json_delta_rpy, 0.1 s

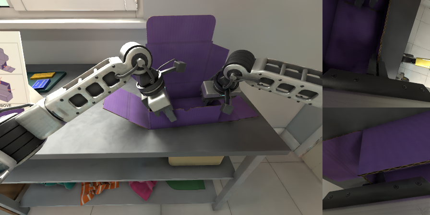R 514 -259 19, 42 -1 -91, 3 100 0, 3. L 433 -97 52, 0 -44 -90, -100 1 0, 3. Base. Head -9 40. Camera 123 -13 354, 76 -12 -64, -16 -99 0

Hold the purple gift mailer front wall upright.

{"right": {"grip": 0.00}, "left": {"grip": 0.22}}
